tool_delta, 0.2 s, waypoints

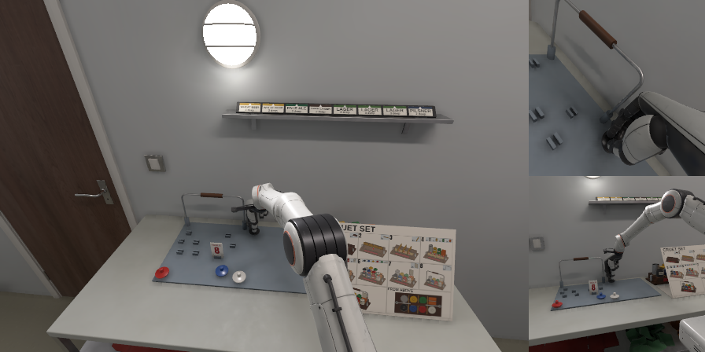R -49 727 804, 0 100 -1, -21 1 98, 4, tips 21 53 176, 33 75 177, 9 81 178, -14 59 81, -31 59 73. Base. Camera 785, 0 49 87, 100 0 0

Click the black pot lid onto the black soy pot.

R500500496500500500496t500509497i499497499m500494498r500502499l500501499 B500500500
